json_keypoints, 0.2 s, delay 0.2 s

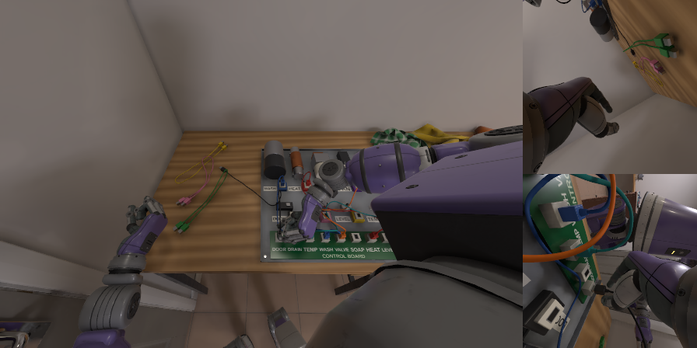R 247 -183 906, 36 69 -63, -88 47 1, 9, tips 15 29 124, 15 64 125, 7 44 69, -10 40 63. L 458 138 1000, 98 21 4, -21 98 -5, 12, tips 15 -27 124, 15 -66 125, 6 -43 74, -10 -40 66. Base. Head -28 50. Camera 98 -36 1408, 57 -30 -77, -47 -88 0
{"right": {"points": [204.7, -265.8, 981.5, 260.4, -190.1, 905.5, 234.5, -176.4, 905.7], "thumb": [14.6, 29.5, 124.0], "index": [15.4, 64.1, 125.4], "middle": [6.9, 43.5, 68.5], "ring": [-9.9, 39.6, 63.4]}, "left": {"points": [340.7, 111.7, 994.8, 454.4, 153.3, 998.9, 461.2, 121.8, 1000.6], "thumb": [14.8, -27.5, 124.0], "index": [14.9, -66.4, 125.3], "middle": [6.5, -43.2, 74.0], "ring": [-9.8, -40.3, 65.8]}, "base": [0.0, 0.0, 0.000], "head": [-0.488, 0.871]}

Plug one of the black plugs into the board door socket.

{"right": {"points": [205.0, -265.5, 985.9, 258.2, -188.2, 910.0, 235.5, -176.5, 910.3], "thumb": [14.7, 33.5, 124.0], "index": [15.4, 59.4, 125.4], "middle": [6.1, 43.4, 73.9], "ring": [-9.9, 40.0, 65.3]}, "left": {"points": [340.4, 111.7, 994.7, 454.1, 153.2, 998.8, 460.9, 121.7, 1000.5], "thumb": [14.8, -27.4, 124.0], "index": [14.8, -66.0, 125.9], "middle": [6.4, -43.3, 74.2], "ring": [-9.8, -40.3, 65.9]}, "base": [0.0, 0.1, 0.000]}
